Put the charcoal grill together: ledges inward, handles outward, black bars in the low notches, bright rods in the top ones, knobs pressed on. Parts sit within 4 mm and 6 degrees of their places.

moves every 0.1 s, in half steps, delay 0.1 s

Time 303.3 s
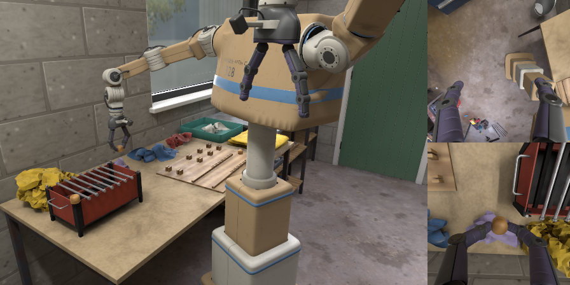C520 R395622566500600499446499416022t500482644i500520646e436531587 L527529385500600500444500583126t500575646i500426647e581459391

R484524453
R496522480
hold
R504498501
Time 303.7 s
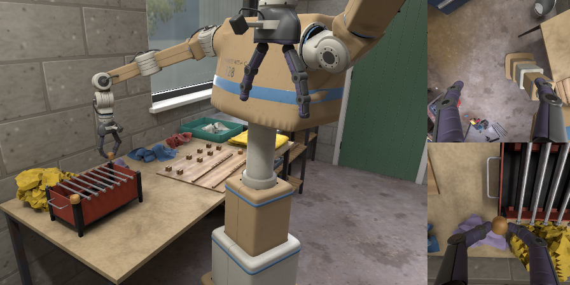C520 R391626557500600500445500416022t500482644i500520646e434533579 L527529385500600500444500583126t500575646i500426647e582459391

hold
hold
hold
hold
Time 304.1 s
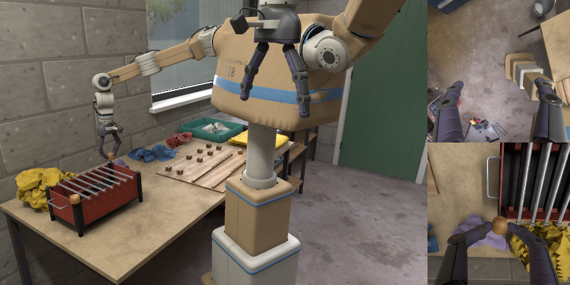C520 R391626557500600500445500416022t500482644i500520646e434533579 L527529385500600500444500583126t500575646i500426647e581459391

hold
hold
hold
R504502499497500501500
R503508499
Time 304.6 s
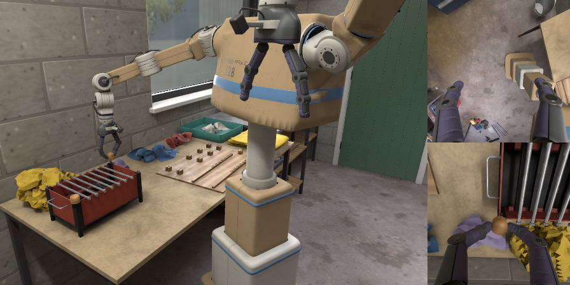C520 R391626557500600499445499416022t500482644i500520646e434534579 L527529385500600500444500583126t500575646i500426647e581459391

R502512501497500501500
R504514501
R504508501
hold
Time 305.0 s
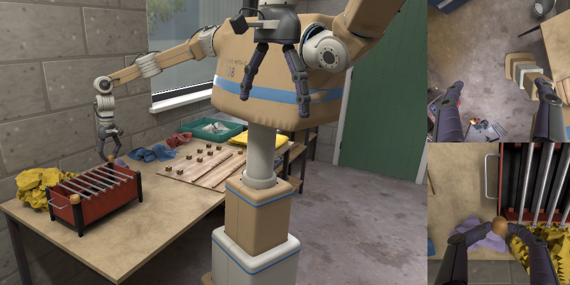C520 R391630557499600498445498416022t500482644i500520646e434535579 L527529385500600500444500583126t500575646i500426647e581459391

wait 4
Ri500448460
hold
hold
R504502499
R504510499
R504512499
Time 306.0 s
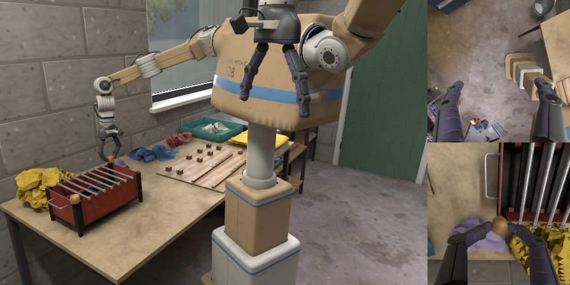C520 R391630557499600498445498416022t500482644i500520646e434536578 L527529385500600500444500583126t500575646i500426647e581459391

R504512501
R506512502
R506514502
hold
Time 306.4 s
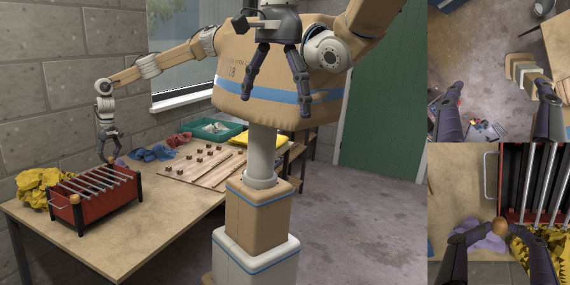C520 R391631557499600498445498417022t500482644i500520645e434536577 L528530384500600500444500583126t500575646i500426647e581459391

R506514502t500537477i500449463
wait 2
R506506502t500532482i500453471
R506498502t500527487i500460478
R506494502t500521491i500467485
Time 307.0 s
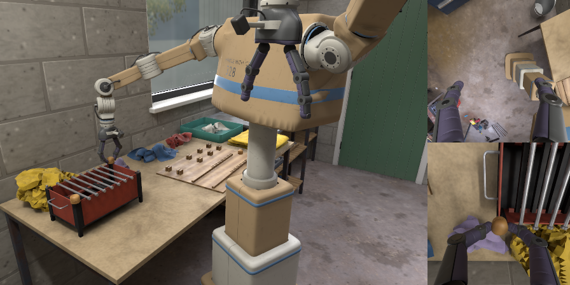C520 R391631557499600498445498416022t500482644i500521645e434536578 L527530384500600500444500583126t500575646i500426647e581459391

R506490502t500516494i500475490
R506488502t500510497i500484495
R506488502t500507498i500488496
Rt500506498i500490497
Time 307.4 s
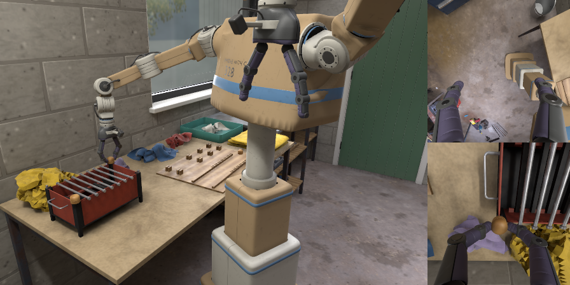C520 R391630557499600498445498416024t500481645i500521646e435535579 L527529385500600500444500583126t500575646i500426647e582459391

Rt500505499i500491498
Rt500504499i500492498
R504492499t500503499
Rt500502499i500494498
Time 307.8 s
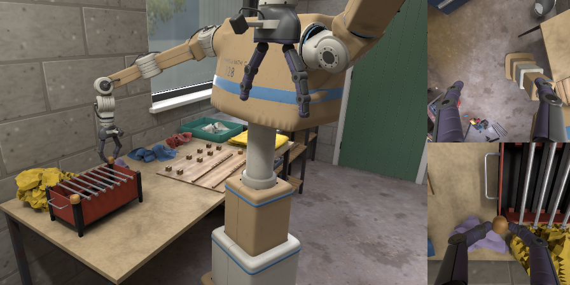C520 R391630557499600498445498416026t500481646i500523647e435535579 L527529385500600500444500583126t500575646i500426647e582459391

R504488499t500501500i500498500
R504484501t500499500i500501500
R504472501t500497500i500503500
R504464499t500495500i500505500
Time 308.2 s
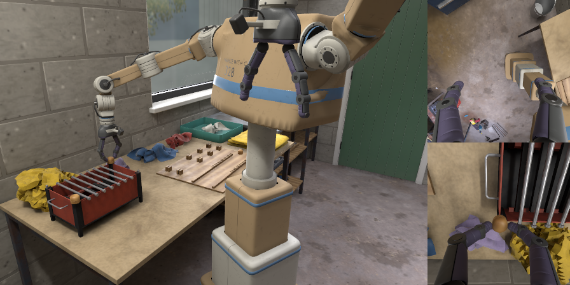C520 R391628557499600498445498416028t500480646i500524647e434534580 L527529385500600500444500583126t500575646i500426647e581459391

R503458499t500495500i500503500
R503460499t500496500
R503474499
R504488501i500499499
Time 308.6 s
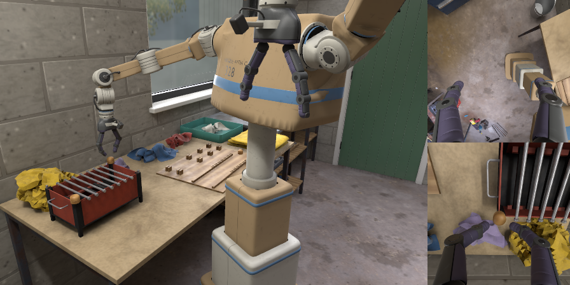C520 R391620557499600498445498416037t500474646i500527647e434531583 L527529385500600500444500583126t500575646i500426647e581459391

hold
hold
B500500499
B500500491
B499501477
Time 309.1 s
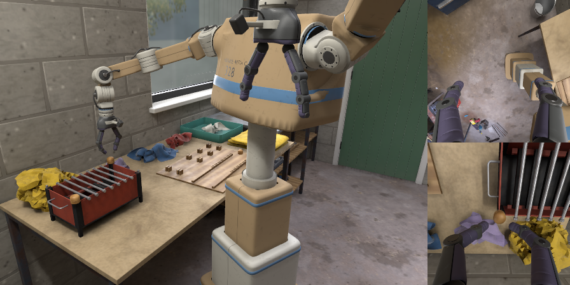C520 R391620557499600498445498417036t500473646i500526646e435531584 L527529385500600500444500583126t500575646i500426647e580459391

B497501461
B496501446
B496501436
B496502428
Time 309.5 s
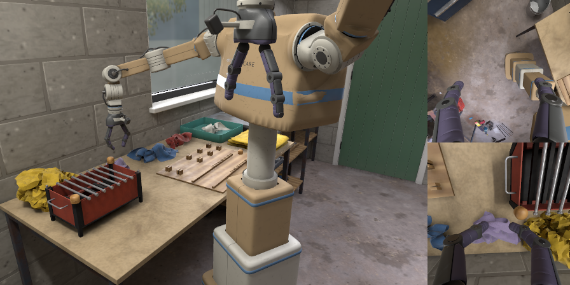C520 R400620576499600498435498424036t500473646i500526646e449531599 L514529388500600500455500589126t500575646i500426647e565459387

B496502428
B496502432
B496502439
B497501450
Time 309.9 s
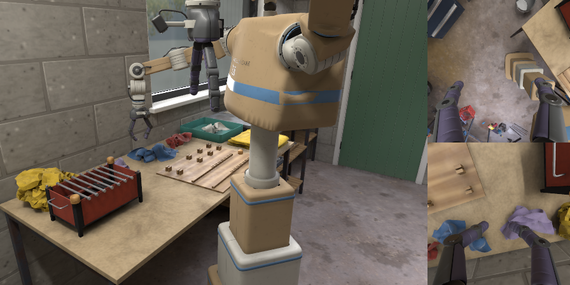C520 R419620604499600498421498439036t500473646i500526646e471531616 L492529397500600500474500597126t500575646i500426647e544459385

B498501465
B499500481
hold
hold
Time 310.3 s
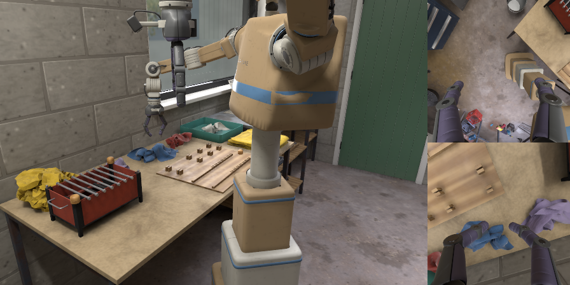C520 R429620614498600499416498446036t500473646i500526646e479531621 L484529402500600500483500598126t500575646i500426647e536459386

hold
hold
hold
hold
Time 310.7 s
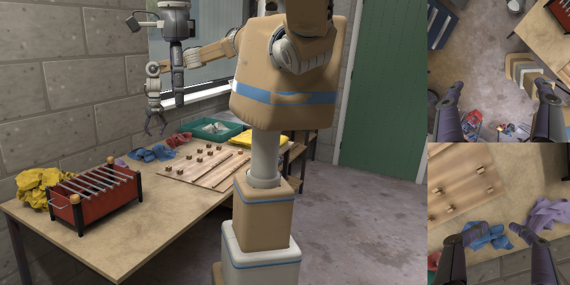C520 R429620614498600499416498446036t500473646i500526646e479531621 L484529402500600500483500598126t500575646i500426647e536459386

hold
R525502506500498500500
R547506511500494500500
R576512521500492500500
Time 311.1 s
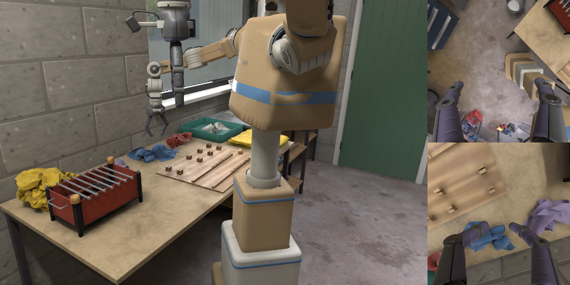C520 R433621615499600499417498444036t500473646i500526646e483531624 L484530402500600500482500598126t500575646i500426647e536459386

R597516527500488500500
R608520532500488500500
R610520532500488500500
R610522532500488500500
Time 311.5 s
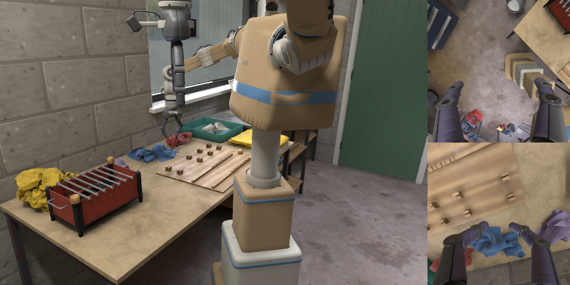C520 R454625622498600500422499438036t500473646i500526646e498527636 L484529402500600500482500598126t500575646i500426647e536459386

R609520530498486498500
R611520529498486498500
R607520530500488500500
R608522532500488500500
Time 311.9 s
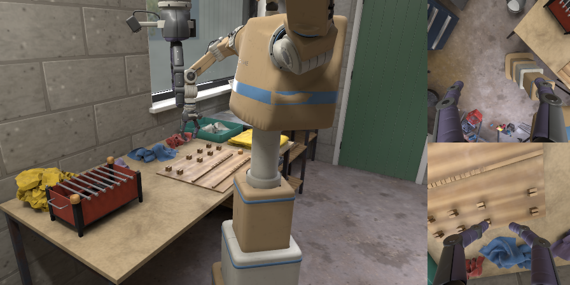C520 R476630628499600499428499431036t500473646i500526646e510519642 L484529402500600500482500598126t500575646i500426647e536459386

R610520532500486500500
R609520530500486500500
R609520530500486500500
R608522532500488500500
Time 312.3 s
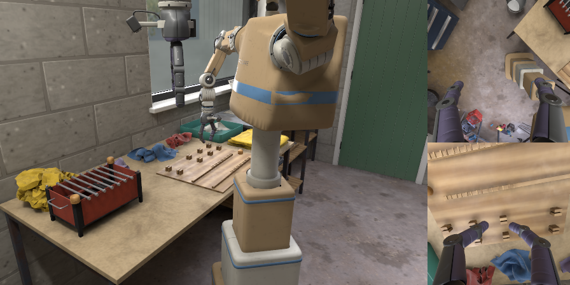C520 R498635635500600499435499424036t500473646i500526646e516513644 L484529402500600500482500598126t500575646i500426647e536459386

R606520532500488500500
R607520530500488500500
R607520530500486502500
R605520528500486502500
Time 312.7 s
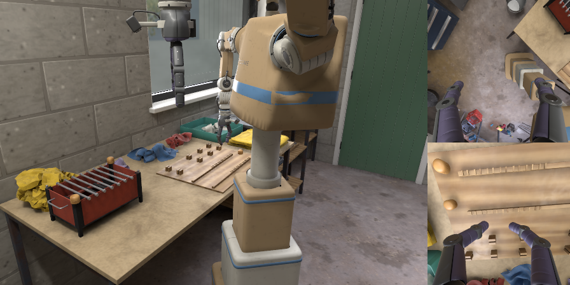C520 R520640641500600499443499418036t500473646i500526646e518514645 L484529402500600500482500598126t500575646i500426647e536459386

R605520530500488500500
R607522530500488500500
R607522530502488502500
R607522530502488502500
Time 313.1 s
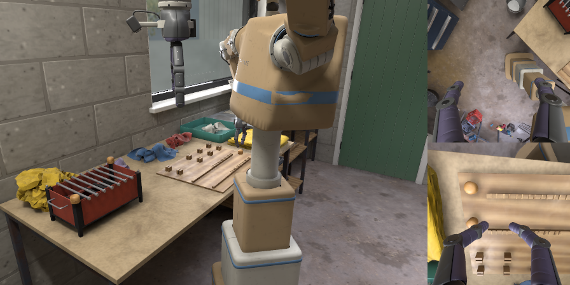C520 R542645648500600499450499413036t500473646i500526646e522523644 L484529402500600500482500598126t500575646i500426647e536459386

R603522528502488500500e533570485
R583526522502490500500e536566482
R555530513500492502500e534556481
R531520507
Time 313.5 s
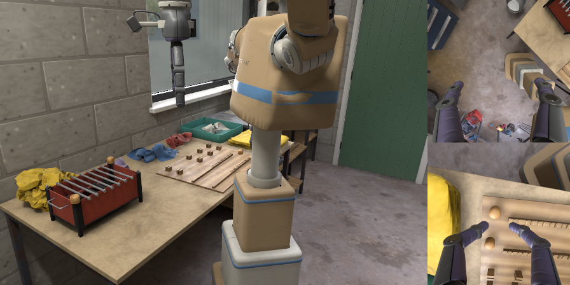C520 R559651653500600499457499410036t500473646i500526646e529536641 L484529402500600500482500598126t500575646i500426647e536459386

hold
R502498500
hold
hold
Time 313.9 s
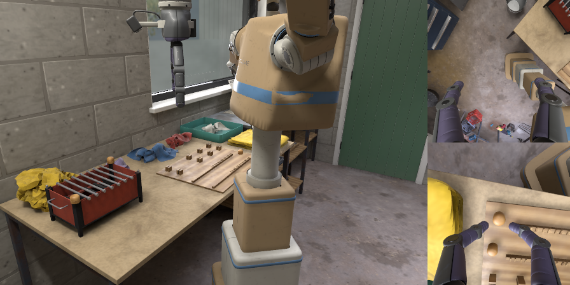C520 R560652653500600500457500410036t500473646i500526646e530538640 L484529402500600500482500598126t500575646i500426647e536459386

hold
hold
R500500500
hold
R500498498
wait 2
R500516498502500500500
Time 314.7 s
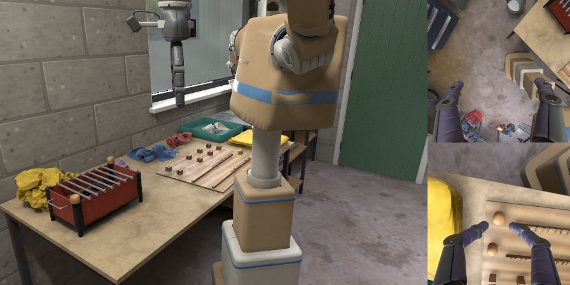C520 R560652653500600500457500410036t500473646i500526646e530538640 L484529402500600500482500598126t500575646i500426647e536459386

R498534498
R500540498
R502534500
R502520500
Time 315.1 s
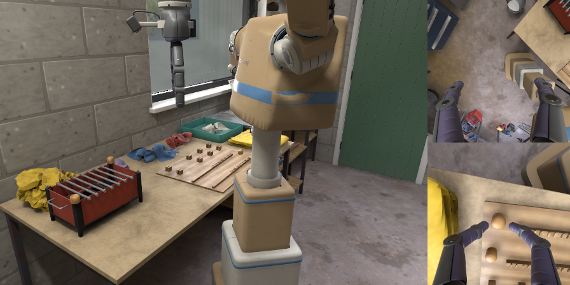C520 R560659653500600500457500410036t500473646i500526646e533545637 L484529402500600500482500598126t500575646i500426647e536459386

R502506498
hold
hold
R502498500t500504500i500495500
